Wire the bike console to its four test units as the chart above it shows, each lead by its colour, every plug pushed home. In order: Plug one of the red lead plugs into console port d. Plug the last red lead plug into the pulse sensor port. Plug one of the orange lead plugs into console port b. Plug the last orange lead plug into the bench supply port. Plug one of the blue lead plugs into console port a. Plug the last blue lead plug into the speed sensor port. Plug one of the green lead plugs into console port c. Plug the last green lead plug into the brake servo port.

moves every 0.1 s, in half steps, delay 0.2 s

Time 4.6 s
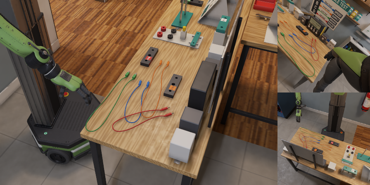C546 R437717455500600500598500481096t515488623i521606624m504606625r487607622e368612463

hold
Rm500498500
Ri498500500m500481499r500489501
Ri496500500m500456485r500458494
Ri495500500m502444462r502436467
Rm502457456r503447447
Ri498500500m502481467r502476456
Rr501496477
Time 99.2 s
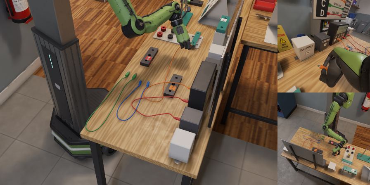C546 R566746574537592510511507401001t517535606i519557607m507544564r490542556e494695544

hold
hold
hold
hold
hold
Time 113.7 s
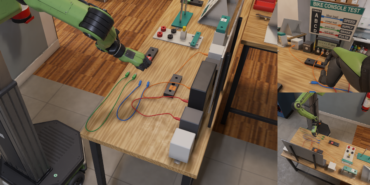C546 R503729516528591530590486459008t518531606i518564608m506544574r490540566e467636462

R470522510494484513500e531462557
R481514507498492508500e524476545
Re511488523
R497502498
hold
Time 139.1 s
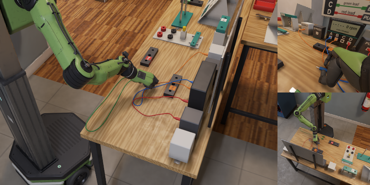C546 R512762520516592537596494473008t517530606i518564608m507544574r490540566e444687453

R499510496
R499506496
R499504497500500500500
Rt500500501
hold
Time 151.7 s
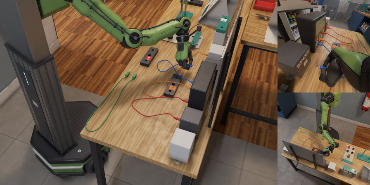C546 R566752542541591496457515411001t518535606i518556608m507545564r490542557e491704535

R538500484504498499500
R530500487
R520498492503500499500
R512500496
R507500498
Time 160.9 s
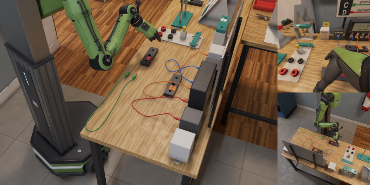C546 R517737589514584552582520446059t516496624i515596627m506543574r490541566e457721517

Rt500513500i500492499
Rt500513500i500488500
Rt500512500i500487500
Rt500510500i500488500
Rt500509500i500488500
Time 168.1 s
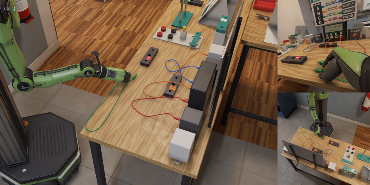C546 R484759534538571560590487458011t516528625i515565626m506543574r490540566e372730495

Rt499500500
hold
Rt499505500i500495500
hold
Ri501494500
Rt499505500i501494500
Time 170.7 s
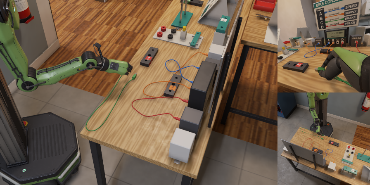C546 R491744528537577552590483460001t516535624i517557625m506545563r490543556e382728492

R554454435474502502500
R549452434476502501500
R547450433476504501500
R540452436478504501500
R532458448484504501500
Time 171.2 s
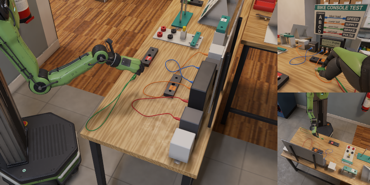C546 R503733513537586535590477463001t516535624i517557625m506545563r490543556e398723483

R521472465490504500500
R508486482
hold
hold
hold
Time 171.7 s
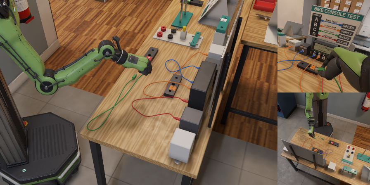C546 R509726503537590525589473463001t516535624i517557625m506545563r490543556e404719479

hold
B504500502
B514500507
B526500511
R509504504498500502500 B539500511
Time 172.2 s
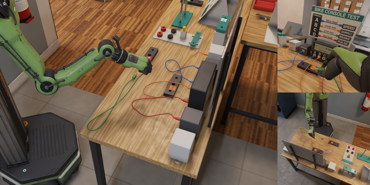C546 R512725509537589526590473466001t516535624i517557625m506545563r490543556e407719481

B549500512
B558500518
B563500523
B567500526
R500502504 B567500528
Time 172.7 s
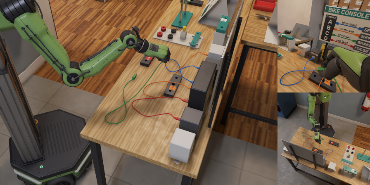C546 R537726530534590528593473473001t516535624i517557625m506545563r490543556e436719495

B566500529
Rt503512496 B562500529
B555499527
B546499523
B535499520
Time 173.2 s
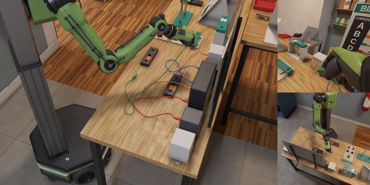C546 R568726562531590531595474483002t518534624i517557625m506545563r490543556e470719516

R496496498 B523499515
R496496496
hold
hold
hold
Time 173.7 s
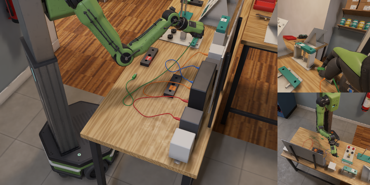C546 R577726573529590532596474486002t518534624i517557625m506545563r490543556e480719524

hold
hold
hold
hold
B500500500
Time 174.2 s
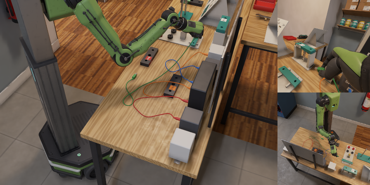C546 R576726573530590532595474486002t518534624i517557625m506545563r490543556e480719524

hold
R494502498494496500500t500512496
R484504491486492499500
R477506483478488501500
R473506481472486501500
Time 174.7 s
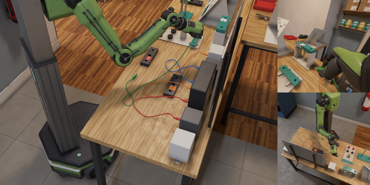C546 R575727572529591529596473490002t518535624i517557625m506545563r490543556e480719523

R471506479470484501500
R469506479470482501500
R469506479470482501500
R469504479470482501500
R469504477470482503500
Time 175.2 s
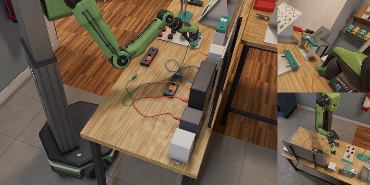C546 R566728565525597506596474513001t517535624i517557625m506545563r490543556e477720520

R469504477472482503500
R469504477472482503500
R469502477472480503500
R469500477472480503500
R469502477472480503500
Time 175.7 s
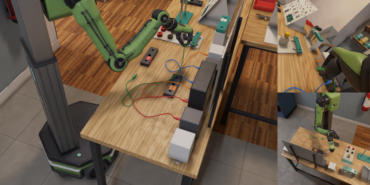C546 R558729558524596485592483535001t517535624i517557625m506545563r490543556e474721517

R471502475472482503500
R473502475474482503500
R475504473474482503500
R477506469472482503500
R479506467472482503500
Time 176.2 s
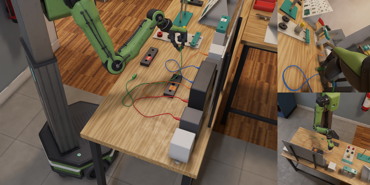C546 R551730551525592468586494551001t517535624i517557625m506545563r490543556e471722513

R479508467472480503500
R481506465472480503500
R483506463472482501500
R485508463474482501500
R485510463472482503500
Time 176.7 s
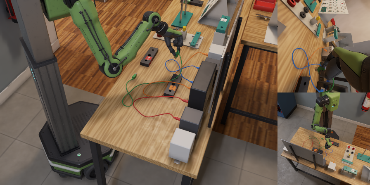C546 R546731541531581450575512565001t517535624i517557625m506545563r490543556e468722506

R487508462472482503500
R489508462472480501500
R491508460472480501500
R491508460472480501500
R493508460472480501500
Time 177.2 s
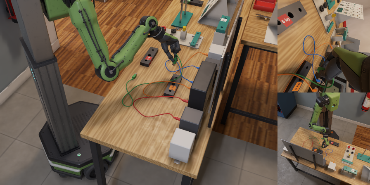C546 R543733531538568438563529572001t517535624i517557625m506545563r490543556e464720497

R493508460472480501500
R495506460472480503500
R495506462472480503500
R497506462472480501500
R499506462472480501500
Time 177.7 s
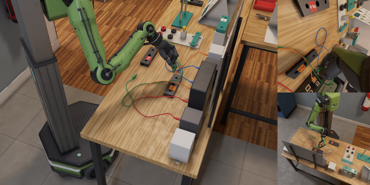C546 R542734521549553431549549572001t517535624i517557625m506545563r490543556e461716487

R499506462472478501500
R499506464472478503500
R501506464474478503500
R501506466474478501500
R501506466474476503500
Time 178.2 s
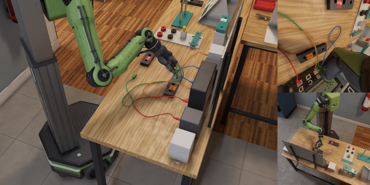C546 R542735511562536431535567566001t517535624i517557625m506545563r490543556e459709477

R503504468474476503500
R503504470474476503500
R503504470474476503500
R503504472474476503500
R505504474476476503500
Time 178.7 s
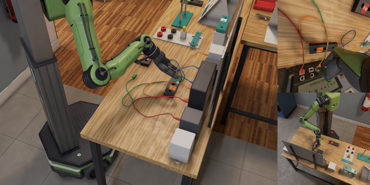C546 R544736503576522439519582554001t517535624i517557625m506545563r490543556e458700467

R505506476476476503500
R505506478476476505500
R503504482478476505500
R503504484480476505500
R500504488484484503500
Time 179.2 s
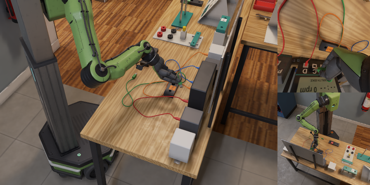C546 R545737498587514452506592538001t517535624i517557625m506545563r490543556e459691460

R500502494
R500500500498498500500
hold
hold
R500502494492490502500
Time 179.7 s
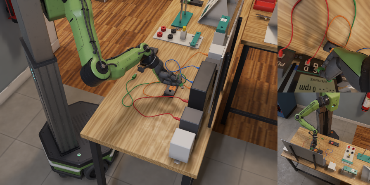C546 R546737496590512459502595531001t517535624i517557625m506545563r490543556e460687458

R500504488484480503500
R502506488480476505500
R502506490480476505500
R500506490480474505500
R498508490480474507500
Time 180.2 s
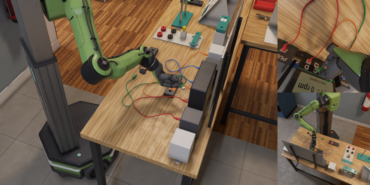C546 R546738495595511471495598519001t517535624i517557625m506545563r490543556e461681455

R498508492480474507500
R498508494480474507500
R498508496482474507500
R496510498482474507500
R496510498482474507500
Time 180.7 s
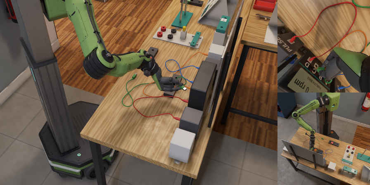C546 R546740494599513493486599499001t517535624i517557625m506545563r490543556e466671452

R496510500482472509500
R494512500482472509500
R494516500484470509500
R498518500486472509500
R500520498490472508500
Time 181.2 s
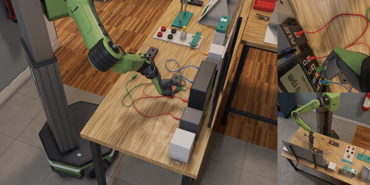C546 R545744494597522515482596479001t517535624i517557625m506545563r490543556e471662452

R506520494496478506500t500512497i502487495
R510518488502484504500
R510514490504490502500t499513496
R508512492504494500500
R506506496
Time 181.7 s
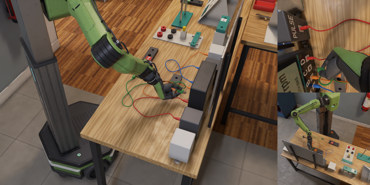C546 R546749493591526531482595473002t517534624i517557625m506545563r490543556e473660452

hold
hold
R500500500
hold
hold
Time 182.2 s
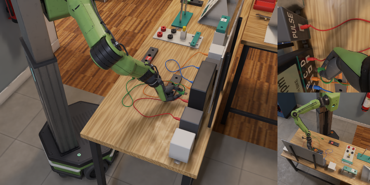C546 R547750493591526532482595474001t515534624i517557625m506545563r490543556e472661452

hold
R500500500500498500500
hold
hold
hold
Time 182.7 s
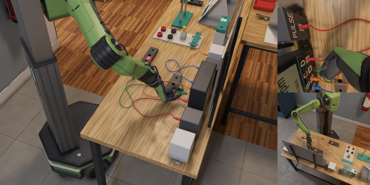C546 R547750493591526533482595474001t515534624i517557625m506545563r490543556e472661452

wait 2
R500494500e494498498
R500480500e494486498
R500468500e496472500
R498466500e498468500
R498476500e498478500
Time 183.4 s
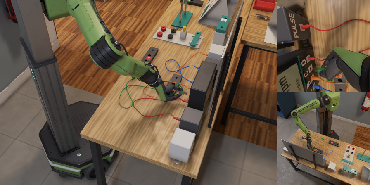C546 R547747493591526533483595474001t515535624i517557625m506545563r490543556e472658452

hold
hold
hold
hold
hold
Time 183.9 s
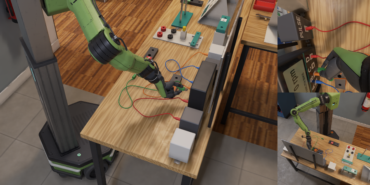C546 R547744492591526533483595474001t515535624i517557625m506545563r490543556e472655452

R502502500506500498500
R506508498512500498500
R508516494518502499500
R508522494522500497500
R508524496528500495500
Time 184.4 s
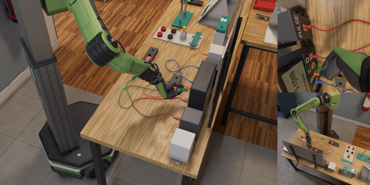C546 R548745492591522534484597481001t515535624i517557625m506545563r490543556e468659452

R506522498530500495500
R506520498526500493500
R508516498518500493500
R510510498510500492500
R510506498504502496500
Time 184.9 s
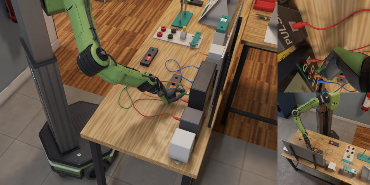C546 R550750491592509538489599503001t515535624i517557625m506545563r490543556e459672453

R508502498502502496500
R506500498
R504500498
R504502500500502500500
R506502500502502498500
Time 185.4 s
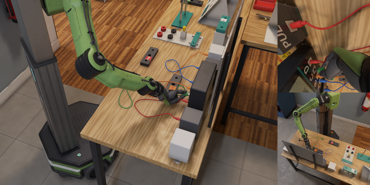C546 R552750491593505537492600506001t515535624i517557625m506545563r490543556e457675454

R508500498502502496500
R510500496506502496500
R510498496508502496500
Rt502516495i502484494
R506498498t503519493i503481492
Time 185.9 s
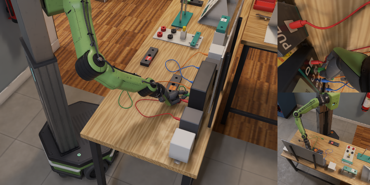C546 R554750490593502536495599510001t514535624i517557625m506545563r490543556e457678455

Rt503522491i503478490
Rt504524490i503475488
Rt503526488i501472486
Rt504527488i502472486
hold
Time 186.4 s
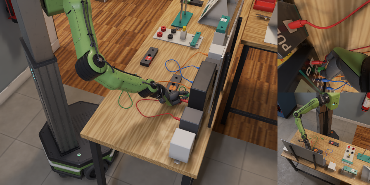C546 R554751490593501536495599511000t514536624i518557625m506545563r490543556e457678455

R502498500t504526489
R504496500
R508496498502502498500
R510496498i505473487
R510496498500502498500
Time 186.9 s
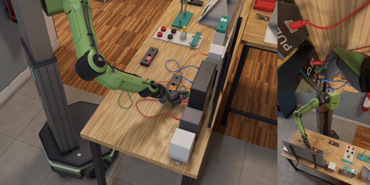C546 R555750490594501535495599511000t513536624i516557625m506545563r490543556e457678455

R512494498
R516494499498502498500
R518492497500502496500
R518492497500502496500
R520492497
